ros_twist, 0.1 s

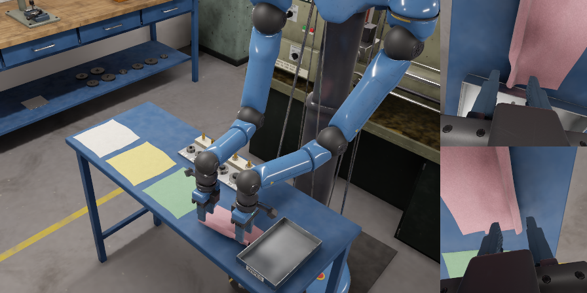R 522 -240 49, 0 0 -100, 99 -17 0, 36. L 548 -85 52, 0 0 -100, -99 17 0, 40. Base. Camera 1489 252 1141, -73 -34 -59, -44 90 3

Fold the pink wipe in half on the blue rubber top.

right_twist: {linear: {x: -0.003, y: -0.004, z: -0.040}, angular: {x: 0.00, y: 0.00, z: 0.00}}
right_gripper: {position: 0.040}
left_twist: {linear: {x: 0.003, y: 0.008, z: -0.043}, angular: {x: 0.02, y: 0.03, z: 0.00}}
left_gripper: {position: 0.040}
cmd_vel: {linear: {x: 0.000, y: 0.000}, angular: {z: 0.00}}
